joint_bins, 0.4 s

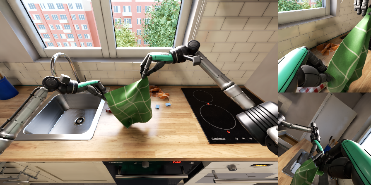R joints 63 29 -44 74 123 -77 -58, 500 -23 497, -12 58 -80, -3 81 59, 0, tips 16 46 125, 28 50 126, 4 49 127, -13 47 122, -27 49 110. L joints 23 44 -12 101 88 -65 1, 489 171 377, -11 -62 -78, -89 40 -19, 0, tips 13 -41 126, 20 -51 126, 3 -50 126, -12 -47 122, -28 -49 110. Torso joints 423. Base. Head 0 39. Camera 88 0 734, 77 0 -63, 0 -100 0

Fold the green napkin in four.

107 143 133 154 116 161 131 0 128 128 128 128 128 128 128 128 128 128 128 128 128 128 128 134 142 126 151 89 136 164 0 128 128 128 128 128 128 128 128 128 128 128 128 128 128 128 128 128 128 128 128 128
